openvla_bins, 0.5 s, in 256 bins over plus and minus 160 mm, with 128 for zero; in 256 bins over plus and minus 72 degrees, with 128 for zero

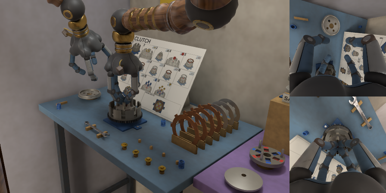R -75 12 1052, -1 93 36, -67 -27 69, 6, tips 0 -13 174, 14 -1 175, 0 12 174, -14 -1 175. L -208 -114 1177, 13 66 74, -13 -73 67, 77, tips 0 48 179, 48 0 179, 0 -49 179, -49 0 179. Base. Camera 1307, 1 -93 -36

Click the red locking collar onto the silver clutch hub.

128 114 124 128 128 128 0 128 128 128 128 128 128 128 128 128 128 128 128 128 128 129 128 128 128 100 128 128 128 128 128 128 128 128 128 128 128 128 128 128 128
